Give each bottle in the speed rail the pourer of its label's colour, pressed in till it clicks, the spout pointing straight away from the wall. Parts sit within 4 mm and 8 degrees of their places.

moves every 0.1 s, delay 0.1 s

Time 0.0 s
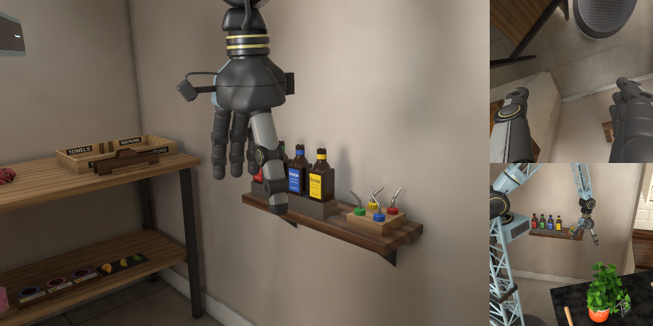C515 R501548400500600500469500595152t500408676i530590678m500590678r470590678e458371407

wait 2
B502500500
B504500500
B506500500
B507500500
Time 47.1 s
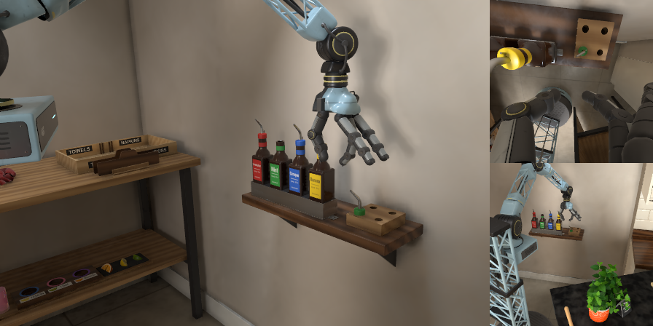C515 R557572518497600498564500424039t500468676i530625657m500530678r470625657e466431500

R540537512501516497500
R529529512501512498500
R517522509501508498500
R508511505
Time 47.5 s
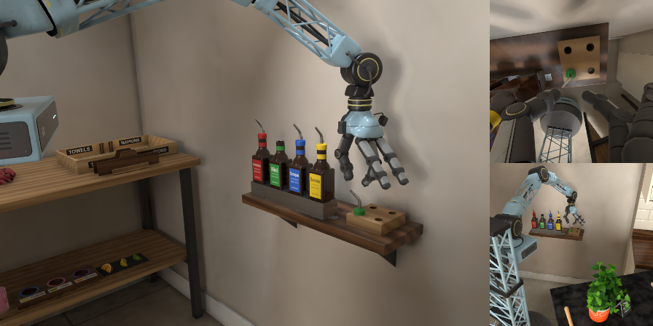C515 R572587522499600499548500412039t500468676i530625657m500530678r470625657e477453502

hold
hold
hold
R501509502
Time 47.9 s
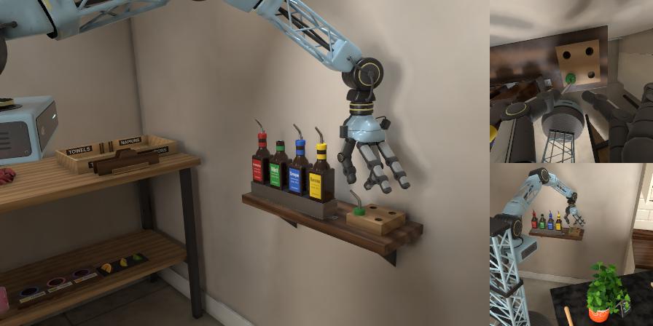C515 R573589522500600500546500411039t500468676i530625657m500530678r470625657e478456503

R503519505
R503530504
R502533502
R500531500
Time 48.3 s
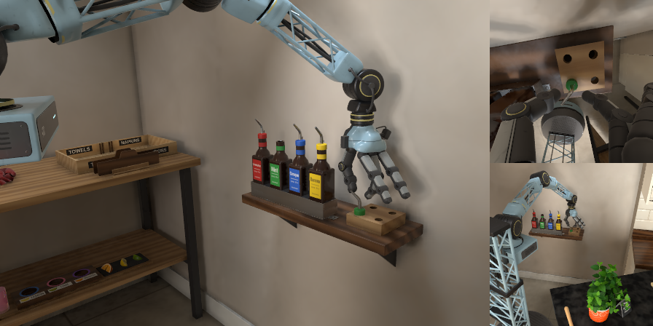C515 R574598524500600500546500411039t500468676i530625657m500530678r470625657e480462503

R500525501
R500518501
R500513500
R500507499
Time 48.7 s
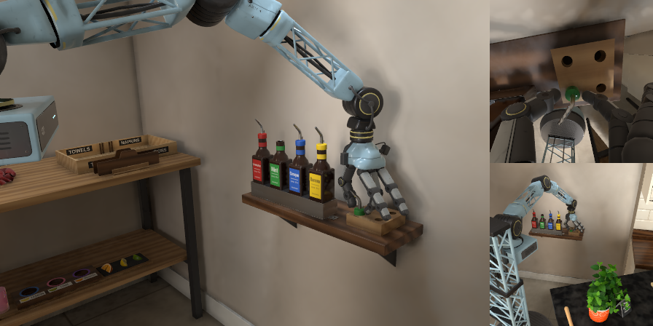C515 R574607524500600500546500411039t500468676i530625657m500530678r470625657e482470504

R500503499
R500502500
hold
Rm500502501
hold
Rt500501500m500500501
R498500499t500505500m500497501
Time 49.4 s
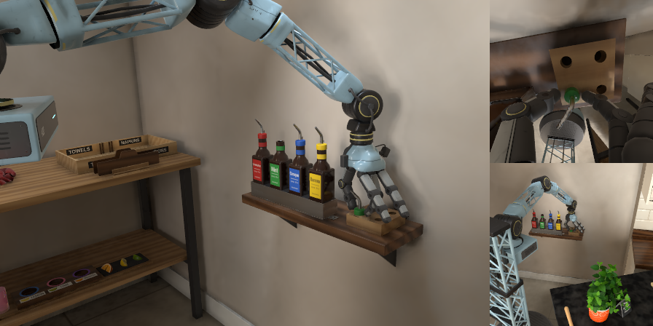C515 R574608524500600500546499411038t500468676i530625657m500529677r470625657e482471504

R497499498t500508500m500493501
Rt500506500m500494500
Rt500510497i500497502m500484495r500497503
Rt500524490i500493506m500463482r500493506
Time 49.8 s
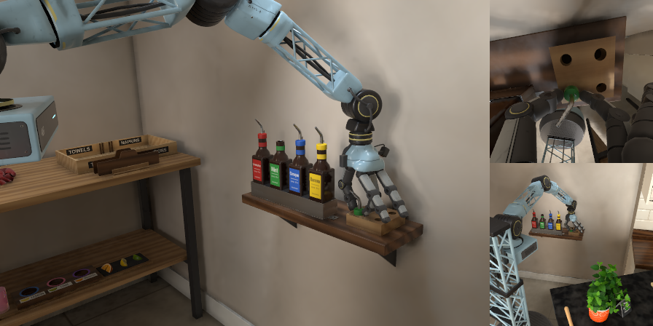C515 R573608523500600500546500411027t500474676i530625657m500524678r470625657e482470504

Rt500538480i500493506m500446465r500493506
Rt500541477i500492506m500444461r500492506
R500498500i500492506r500492506
R500490500t500539478i500492506m500444461r500492506
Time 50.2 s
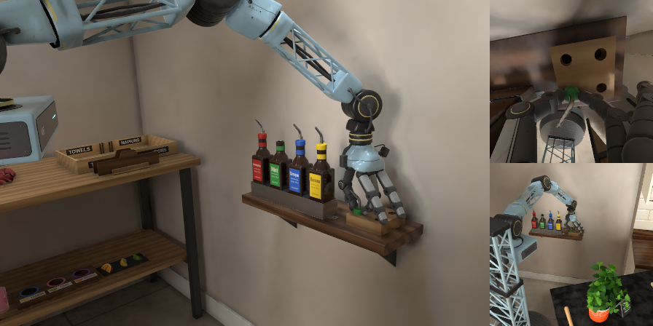C515 R573608524500600500546500411021t500477674i530616664m500521677r470617664e482470503

R500482500i500492505r500492505
R500474500i500492505r500492505
R499470499i500492505r500492505e493479501
R497463498500496500500i500492505r500492505e490471500
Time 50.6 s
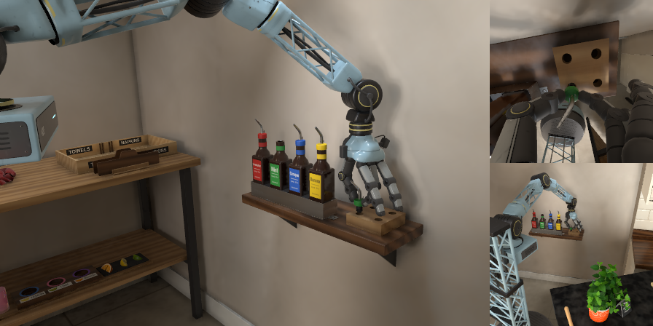C515 R573600524500600500546500411021t500477674i530607670m500522677r470607670e481465503

R491457497500491500500i500492504r500492505e489464498
R483452494500483500500e484453494
R475450492500476501500
R468449495499474501500i500496501r500499500
